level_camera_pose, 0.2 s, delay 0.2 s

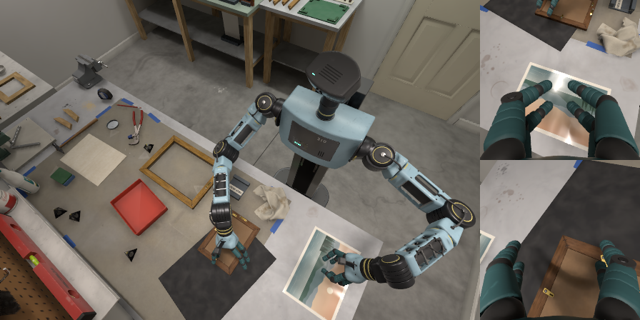R -92 993 124, 9 77 -64, -95 25 17, 112, tips 19 -66 131, 19 66 131, -19 65 131, -19 -66 131. L 258 897 91, -55 82 14, 25 0 97, 22, tips 19 19 131, 19 -19 131, -19 -19 131, -19 19 131. Base. Camera 1047, -5 86 50, 100 6 0
R477748281509577436405525517112t500500500i500500500m500500500r500500500 L565724273445582514525500597022t500500500i500500500m500500500r500500500 B500500500

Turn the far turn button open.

R473748282509577437405525517112i500501500m500503499
